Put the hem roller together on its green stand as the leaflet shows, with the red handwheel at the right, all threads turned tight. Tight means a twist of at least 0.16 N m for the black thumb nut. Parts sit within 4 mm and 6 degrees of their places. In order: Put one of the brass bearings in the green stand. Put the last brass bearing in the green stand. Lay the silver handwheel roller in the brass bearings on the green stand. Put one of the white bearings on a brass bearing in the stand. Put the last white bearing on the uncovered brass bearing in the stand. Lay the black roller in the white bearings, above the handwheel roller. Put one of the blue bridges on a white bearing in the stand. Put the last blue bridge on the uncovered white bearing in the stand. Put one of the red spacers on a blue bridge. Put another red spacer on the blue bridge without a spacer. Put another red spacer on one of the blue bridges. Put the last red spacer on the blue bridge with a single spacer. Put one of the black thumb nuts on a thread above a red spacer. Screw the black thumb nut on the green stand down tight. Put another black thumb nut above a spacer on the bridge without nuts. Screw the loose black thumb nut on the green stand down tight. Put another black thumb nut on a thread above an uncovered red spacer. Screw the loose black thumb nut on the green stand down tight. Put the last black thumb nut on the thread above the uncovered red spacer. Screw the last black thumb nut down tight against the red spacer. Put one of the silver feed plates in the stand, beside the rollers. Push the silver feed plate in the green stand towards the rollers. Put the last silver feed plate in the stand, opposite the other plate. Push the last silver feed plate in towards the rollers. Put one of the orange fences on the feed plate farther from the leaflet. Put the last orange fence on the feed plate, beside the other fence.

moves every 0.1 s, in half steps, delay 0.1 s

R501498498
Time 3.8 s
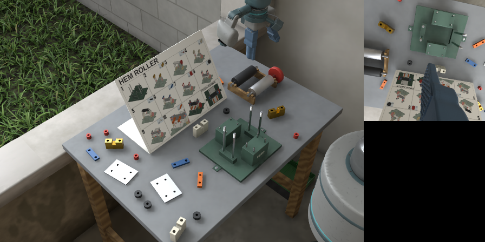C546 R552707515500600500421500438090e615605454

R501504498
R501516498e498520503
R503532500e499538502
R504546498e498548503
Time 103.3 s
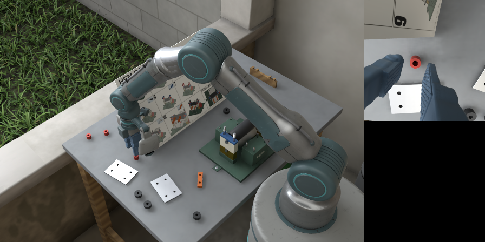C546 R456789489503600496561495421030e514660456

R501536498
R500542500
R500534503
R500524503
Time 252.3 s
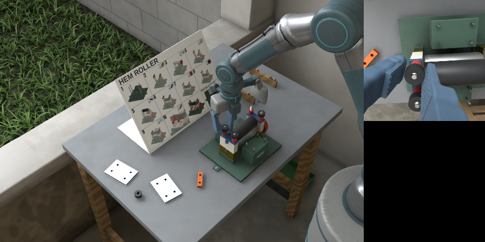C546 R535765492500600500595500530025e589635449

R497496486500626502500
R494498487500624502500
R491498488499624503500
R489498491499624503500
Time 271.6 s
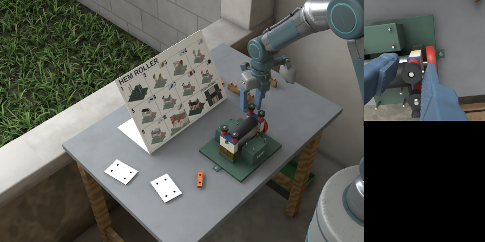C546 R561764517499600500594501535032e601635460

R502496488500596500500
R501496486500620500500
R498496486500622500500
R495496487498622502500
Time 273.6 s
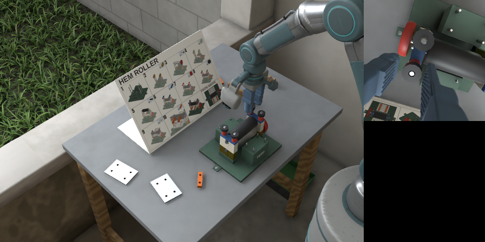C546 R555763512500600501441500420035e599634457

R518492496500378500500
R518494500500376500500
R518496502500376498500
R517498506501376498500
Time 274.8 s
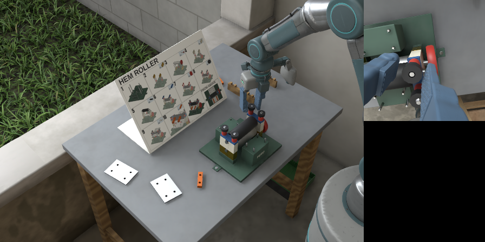C546 R561764517499600500594501533031e601635460

R503496486500596500500
R502496484500622502500
R498496484500626502500
R495496485500626502500
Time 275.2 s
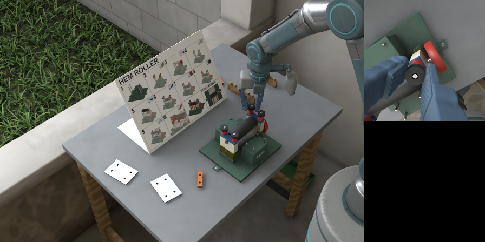C546 R560764515500600501598500480023e601634458

R494496487498624501500
R491496489498624501500
R489496491500624503500
R489496495501624503500
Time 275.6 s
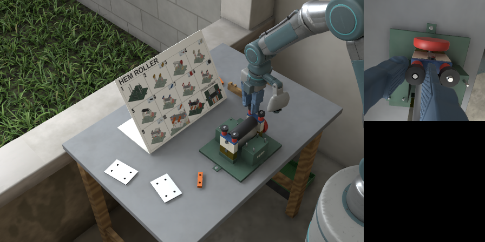C546 R558764513500600501546501411023e600634458

R488496497500624502500
R488496500500624502500
R488496502501624504500
R492496506502624504500
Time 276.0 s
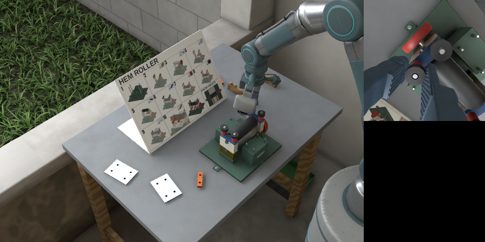C546 R556764513501600500459500409023e598635458

R493496508501616502512
R495496503502574501500
R496494498502520501500
R499492491502454501500
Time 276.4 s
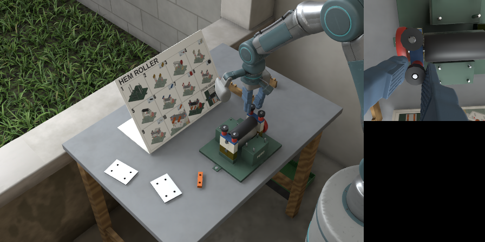C546 R554764514500600500407500462029e598636459

R503490486500404500500
R510488485500380500500
R515484489500376500500
R517486492500376500500
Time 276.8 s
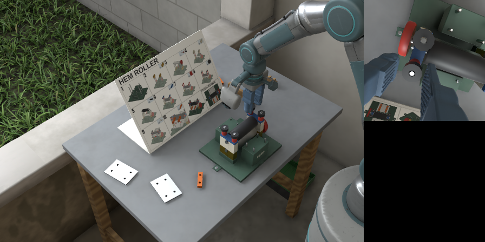C546 R555763512500600501440500420035e599634457

R517490495500376500500
R518494501500378498500
R518496505500378498500
R516498508501376498500
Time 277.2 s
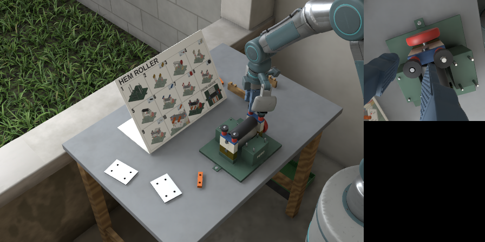C546 R558761511499600501525501403035e601632455

R513498509500376500500
R508502512501378498500
R505506514502378499500
R502512514502376499500
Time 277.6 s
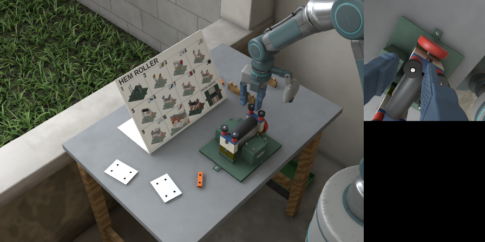C546 R561761514499600500591501459035e602633457

R503514514500384500465
R500510508500426500500
R496502499502480500500
R501498490503546499500
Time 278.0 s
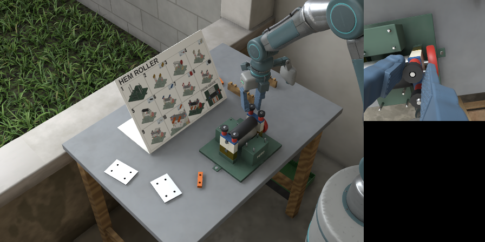C546 R560764517499600500594501533025e601635460

R503498486500596500500
R502498484500622502500
R498498484500626502500
R495498485498626502500
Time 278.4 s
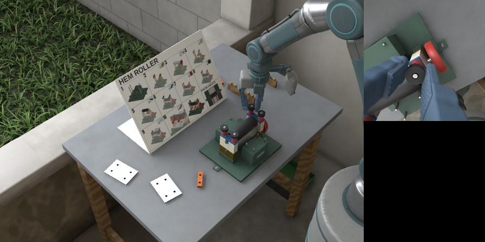C546 R560764515500600501598501480023e601634458

R493498485499626503500
R492498489500626503500
R489498491499624502500
R487498494499622502500
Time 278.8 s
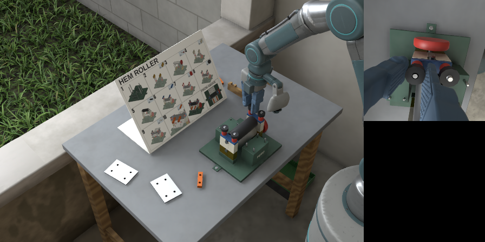C546 R558764513500600501545501411023e600634457

R488498497500622502500
R488498500500624502500
R488498502500624502500
R492498506502624504500
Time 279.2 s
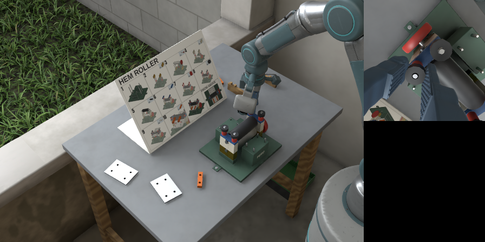C546 R556764513501600500459500409023e598635458

R493498508502614503500
R496498505502574501500
hold
hold
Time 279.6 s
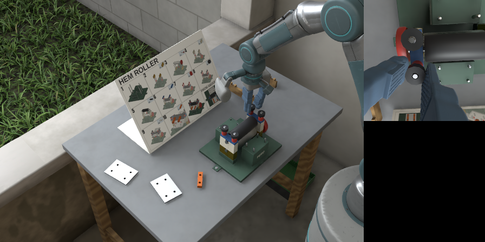C546 R554764514500600500407500462023e598636459

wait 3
R499498497
hold
hold
R497498497501500503512
R496498494499492502500
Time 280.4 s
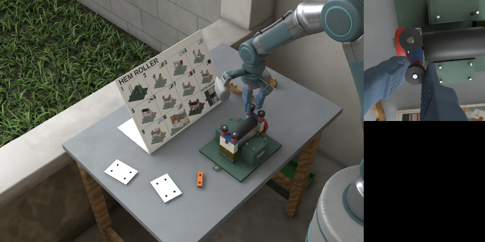C546 R554764514500600500407500464023e598636459

R496494488500452500500
R502490486500406500500
R510484485502380501500
R516484490500376500500
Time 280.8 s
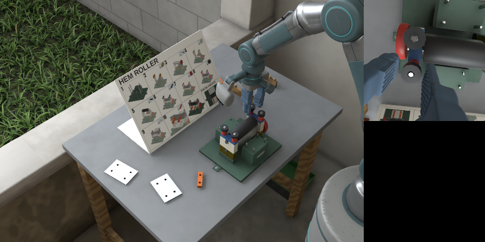C546 R554764512500600500424500435035e598635457

R517486492500376500500
R518492496499378498500
R518494501502378498500
R518496503500376498500
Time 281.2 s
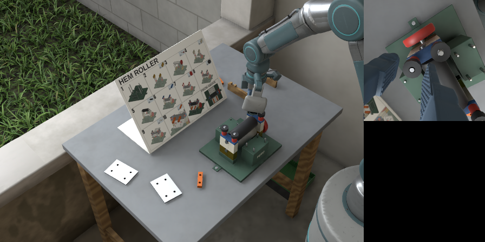C546 R557761511499600500503500400035e601633455

R517496506500376500500
R515498510500378500500
R510502513501378498500
R504508515502376499500
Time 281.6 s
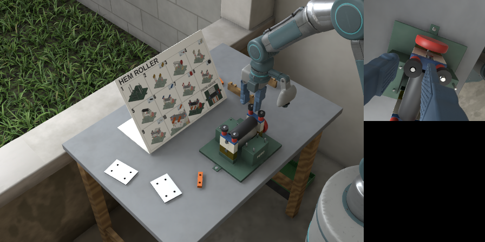C546 R560761513499600500580501440035e602632456

R500512515502376499500
R501514514502384500465
R500510506502426500500
R496502499500480500500
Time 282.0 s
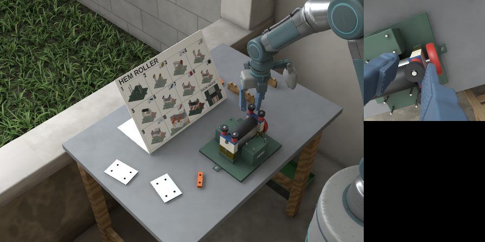C546 R560764516499600500597501523035e601634459

R497498490500546500500
R500498487500596500500
R499498485500620502500
R496498486500624502500
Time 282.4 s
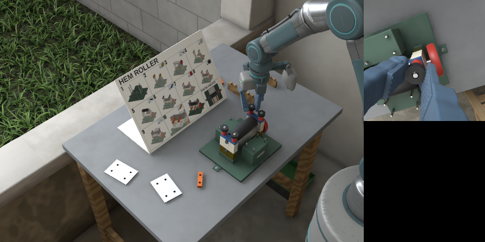C546 R560765515500600501600500502023e600635459

R495498487500624502500
R492498488499624503500
R490498490500622503500
R489498491500622503500
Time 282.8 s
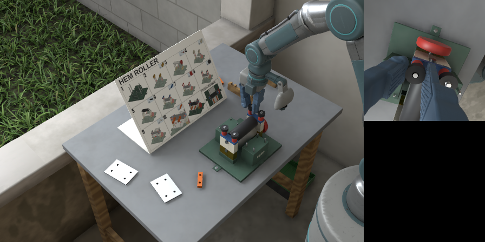C546 R559765513500600501564501423023e600634458

R489498495501624503500
R488498497500624502500
R490496500500624504500
R490496502501622504500
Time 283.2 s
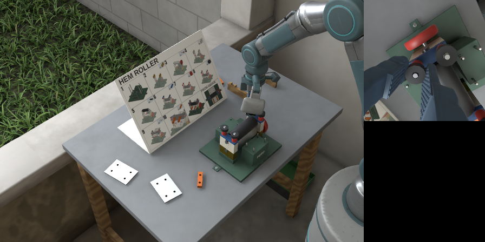C546 R556765513501600500480501402023e599635458

R491496504501622502500
R492496503501616502512
R494496500500574503500
R496496495501520503500
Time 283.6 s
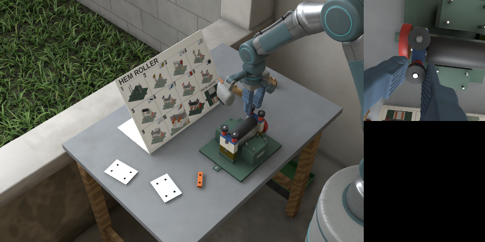C546 R554765514500600500412500453024e598636459

R499494491500456500500
R503492486501406498500
R509486487500380500500
R515484489500376500500
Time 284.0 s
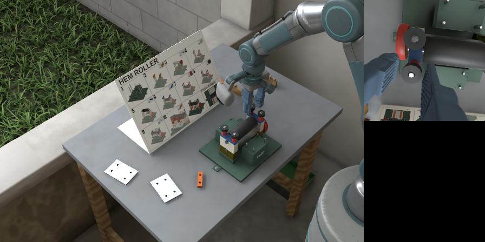C546 R554764512500600500424500435035e598635457

R518486494500376500500
R518490496500376500500
R518494500500376500500
R518496503500376498500
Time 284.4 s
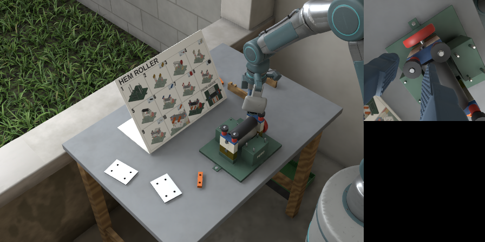C546 R557761511499600500503501400035e601633455

R517498506501378498500
R513498509501378498500
R508502512501376498500
R504506515502376499500
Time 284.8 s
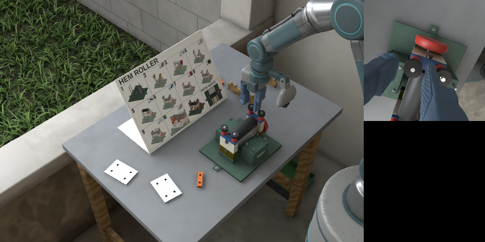C546 R560761513499600500580501440035e602633456

R503512516500378500500
R503516514500386500465
R500510506502426500500
R494502499502480500500
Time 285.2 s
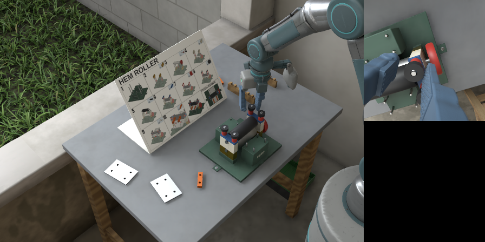C546 R561764516500600500597500523035e601635459

R495498490502546501500
R500498487500596500500
R497498485500620502500
R496498486500626502500
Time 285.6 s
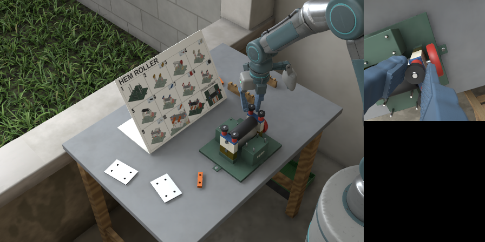C546 R560765515500600501600500502024e600635459

R493498487500626502500
R492498488499624503500
R490498490500622503500
R488498493500622503500
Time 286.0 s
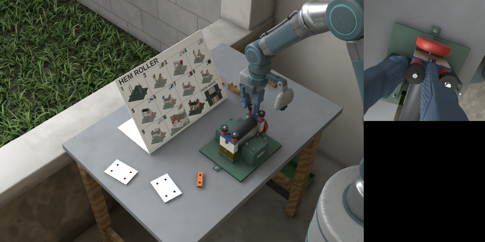C546 R559765513500600501563501423024e600634458

R489498495499622502500
R488498497500624502500
R488498500500624502500
R490498502501622504500
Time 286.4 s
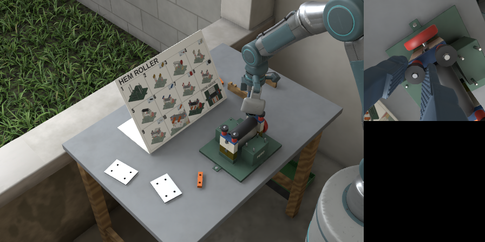C546 R556765512500600500480501402024e599635458

R491496504501622502500
R494496505501616502511
R494496500502574501500
R496496495502520501500
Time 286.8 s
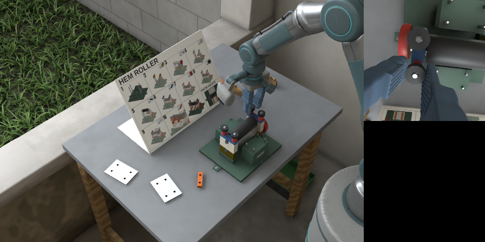C546 R554765514500600500412500453024e598636459

R498492488500454500500
R503490486500404500500
R509488487500382500500
R515486489500378500500
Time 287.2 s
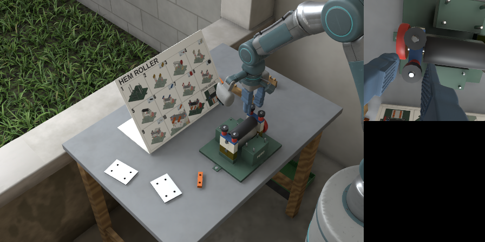C546 R554764513500600501424500435035e598635458

R517486492500376500500
R518488496500376500500
R518494500500376498500
R518496503500376498500
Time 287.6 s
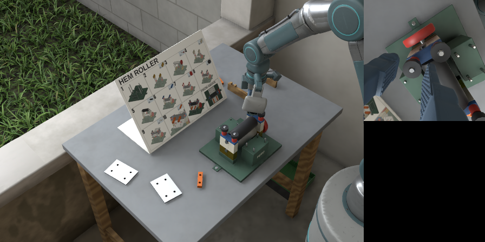C546 R557762511499600501503501400035e601633455

R517498506501376498500
R513498509501378498500
R508502512501378498500
R504506515500376500500
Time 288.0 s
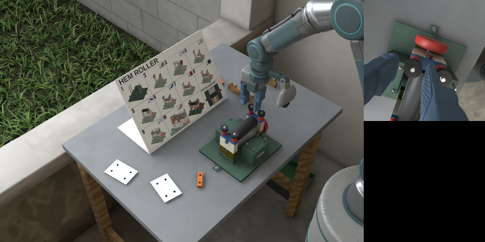C546 R560761513500600500580501440035e602633456

R503512516500376500500
R503516516502386500500
R504510508502428500500
R502502500502472500500
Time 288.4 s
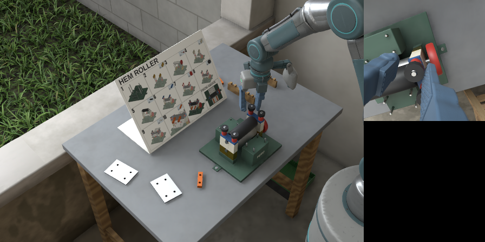C546 R561764516500600500597500523035e601635459

hold
hold
R497498497500500500465
R493498495500508500500
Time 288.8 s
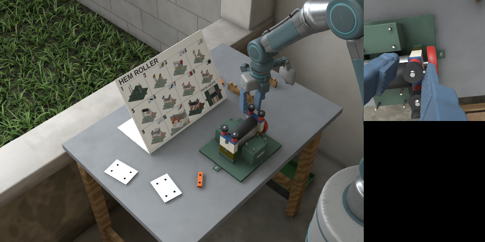C546 R561765516499600501594500535035e601635460

R495498492500550500500
R498498487500596500500
R497498485500620502500
R496498486500624502500
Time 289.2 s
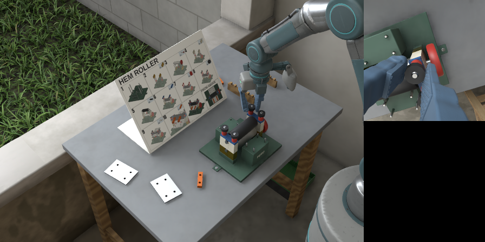C546 R560765515500600501600500502024e600635459

R493498487500624502500
R492498488499624503500
R490498490500624503500
R488498493500624503500
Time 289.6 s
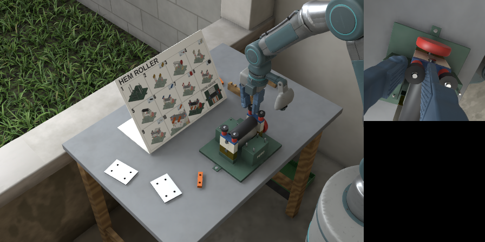C546 R559765513500600501564501423024e600634458

R487498494499622502500
R488498497500622502500
R488496500500624502500
R490496502501624504500
